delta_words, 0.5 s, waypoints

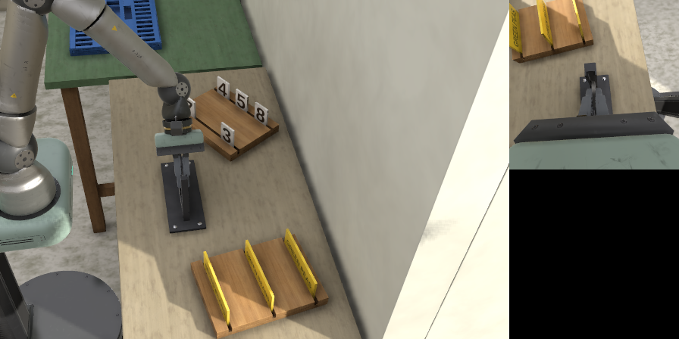R -125 1064 1001, 11 83 -54, -98 0 -19, 5. Camera 1170, 3 71 70, 100 -4 0

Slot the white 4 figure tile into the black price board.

R up 3 open 25
